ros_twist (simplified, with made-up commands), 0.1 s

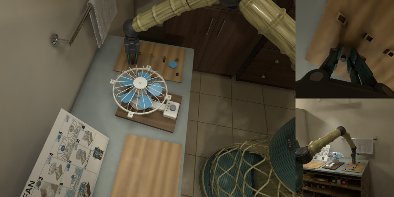R 902 -470 32, 0 0 -100, -97 -24 -1, 26. Base. Camera 721 311 939, 5 -50 -86, -99 -16 4

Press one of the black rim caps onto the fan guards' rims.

twist: {linear: {x: 0.000, y: 0.000, z: 0.000}, angular: {x: 0.00, y: 0.00, z: 0.00}}
gripper: {position: 0.026}
cmd_vel: {linear: {x: 0.000, y: 0.000}, angular: {z: 0.00}}
